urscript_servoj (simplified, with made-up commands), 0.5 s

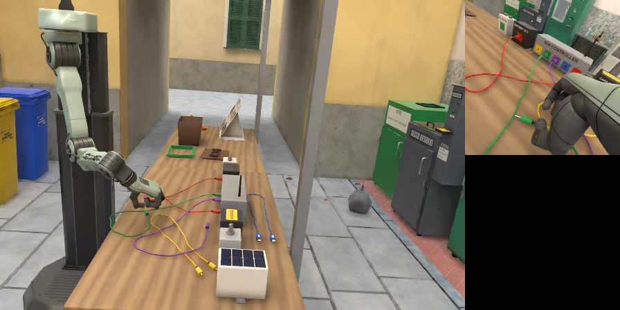R joints -38 19 84 42 -98 -57, 372 417 44, -24 -4 -97, -30 95 4, 10, tips 22 36 129, 23 77 131, 8 52 90, -14 48 80. Torso joints 690. Base. Camera 1723 696 697, -96 3 -29, 1 100 7
servoj([-0.6626, 0.3364, 1.4722, 0.7274, -1.7096, -0.9877])
rq_move(233)
set_thumb([0.022, 0.036, 0.129])
set_index([0.023, 0.077, 0.131])
set_middle([0.008, 0.052, 0.090])
set_ring([-0.014, 0.048, 0.080])
set_torso([0.690])
set_base([0.000, 0.000, 0.0000])

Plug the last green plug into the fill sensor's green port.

servoj([-0.6724, 0.3092, 1.4689, 0.7217, -1.6863, -1.0067])
rq_move(232)
set_thumb([0.022, 0.036, 0.128])
set_index([0.023, 0.077, 0.130])
set_middle([0.007, 0.053, 0.089])
set_base([0.000, 0.000, 0.0001])
